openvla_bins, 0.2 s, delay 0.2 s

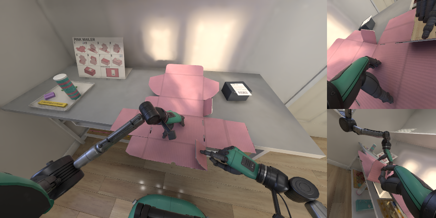R 205 210 446, -45 30 84, -65 -75 -8, 0, tips 33 78 94, 29 110 121, 5 40 64, -9 37 59, -22 38 54. L 51 104 543, 3 67 74, -81 45 -37, 96, tips 15 12 123, 21 -106 124, 4 -106 125, -13 -107 122, -28 -104 102. Base. Head 10 38. Camera 1265, -3 -68 -73

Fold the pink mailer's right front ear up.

127 128 128 127 130 126 0 128 128 128 128 128 128 128 128 128 128 128 128 128 128 128 128 128 128 128 128 128 255 128 128 128 128 128 128 128 128 128 128 128 128 128 128 128 128 128 128 128 128
